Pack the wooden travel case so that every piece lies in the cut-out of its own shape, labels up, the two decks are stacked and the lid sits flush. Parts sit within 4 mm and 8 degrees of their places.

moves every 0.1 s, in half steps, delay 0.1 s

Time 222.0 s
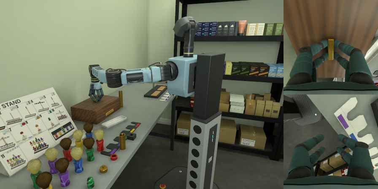C518 R568619638500600500450500587030t518477631i519523631m481523631r481477631e640549660 L417608568498600501592502460007t519511630i519488630m481489630r481512630e462556505

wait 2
L504500500t500479489i500532479m500534477r500469480
L504498500t500493497i500512495m500513494r500488495
Lt500501500i500499500m500499500r500501500
Lt500503500i500497500m500497500r500503500
L504498500t500505500i500495500m500495500r500505500
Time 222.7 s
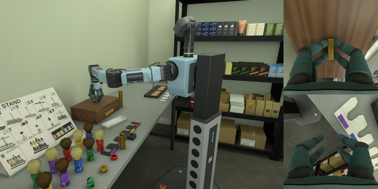C518 R568619638500600500450500587030t518477631i519523631m481523631r481477631e640549660 L417608568498600501592502460011t519513630i519486631m481487631r481513631e462556505

Lt500518501i500483500m500482500r500517500
Lt500516501i500482500m500482500
L502494500t500512501i500487500m500487500r500512500
L502482498i500495500m500495500
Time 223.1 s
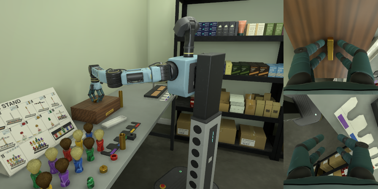C518 R568619638500600500450500587030t518477631i519523631m481523631r481477631e640549660 L417608568499600501592502460040t519528631i519472631m481472631r481527631e462556505

L501466496
L504442483
L504422469t500503500i500497500m500497500r500503500
L506408451498500498500
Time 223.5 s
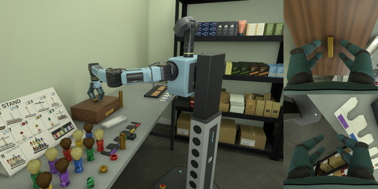C518 R568619638500600500450500587030t518477631i519523631m481523631r481477631e640549660 L417604568498600501592502460045t519530631i519470631m481470631r481530631e462555504

L507404439r500503500
L508408435498502496500i500499500
L509416439
L506432449
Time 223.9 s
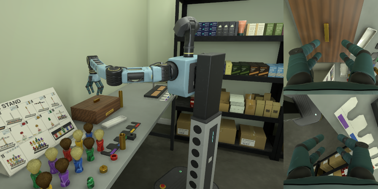C518 R568619638500600500450500587030t518477631i519523631m481523631r481477631e640549660 L418590560499600501592501460050t519533631i519467631m481467631r481532631e463550499

L505450461500500498500
L505470475
L504484487
hold
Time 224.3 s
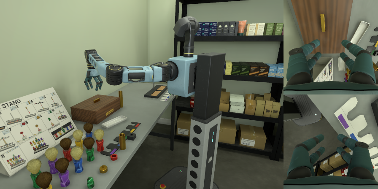C518 R568619638500600500450500587030t518477631i519523631m481523631r481477631e640549660 L418581553500600501591500459050t519533631i519467631m481467631r481533631e464548495

hold
hold
hold
hold
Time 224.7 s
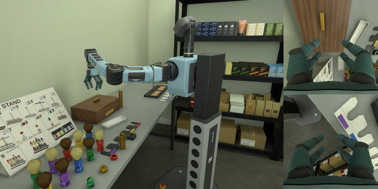C518 R568619638500600500450500587030t518477631i519523631m481523631r481477631e640549660 L418581552500600500591500459050t519533631i519467631m481467631r481533631e464548495

hold
hold
hold
hold
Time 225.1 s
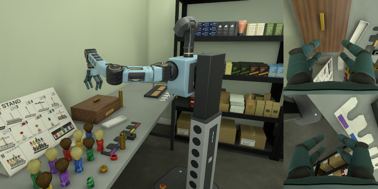C518 R568619638500600500450500587030t518477631i519523631m481523631r481477631e640549660 L418581552500600500591500460050t519533631i519467631m481467631r481533631e464548495

hold
hold
hold
hold
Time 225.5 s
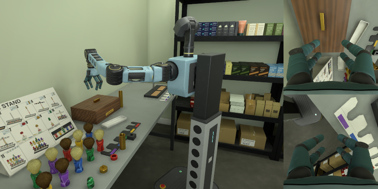C518 R568619638500600500450500587030t518477631i519523631m481523631r481477631e640549660 L418581552500600500591500460050t519533631i519467631m481467631r481533631e464548495

done
